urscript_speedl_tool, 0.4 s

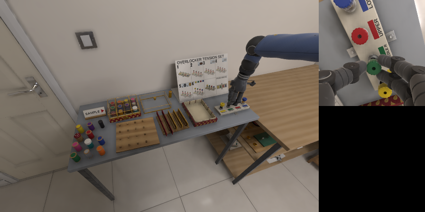R 474 579 659, -1 100 1, -16 1 -99, 16, tips 0 -20 177, 15 19 177, -15 19 178. Base. Head 4 43. Camera 654, 0 69 73, 100 1 0

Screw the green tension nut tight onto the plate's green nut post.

speedl(in_tool([0.004, 0.000, 0.000, -0.01, 0.00, 1.43]), a=5)
rq_move(253)
set_thumb([0.000, 0.000, 0.000])
set_index([0.000, 0.000, 0.000])
set_middle([0.000, 0.000, 0.000])
set_base([0.000, 0.000, 0.000])
set_head([0.00, 0.00])
